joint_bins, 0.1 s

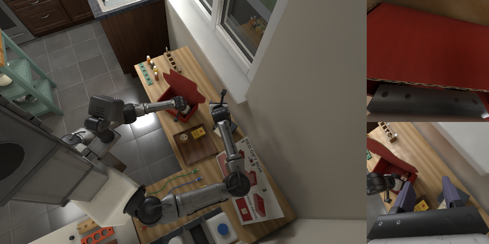R joints 80 43 -78 92 67 -48 -159, 682 -172 307, 64 42 -64, 54 -84 0, 54. L joints 57 6 -66 53 42 -72 43, 668 47 26, 28 -1 -96, 3 100 0, 62. Torso joints 416. Base. Camera 114 -374 1333, 33 26 -91, 57 -82 -3

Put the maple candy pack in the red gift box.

128 128 128 129 128 128 128 146 134 131 127 139 133 119 132 168 128 128 128 128
